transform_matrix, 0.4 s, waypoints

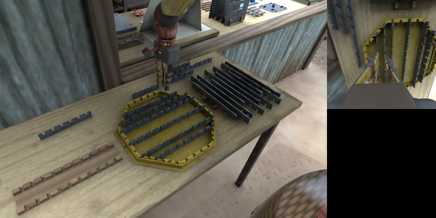R 734 -12 127, 0 0 -100, -100 -10 0, 18. Base. Camera 138 359 662, 61 -38 -69, -50 -86 3
matrix: 0.097 -0.995 0.001 0.734 -0.995 -0.097 -0.004 -0.012 0.004 0.000 -1.000 0.127; gripper: 0.018
base: 0.000 0.000 0.000

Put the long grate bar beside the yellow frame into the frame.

matrix: 0.092 -0.996 -0.004 0.736 -0.996 -0.092 -0.011 -0.012 0.011 0.005 -1.000 0.126
base: 0.036 -0.005 0.000
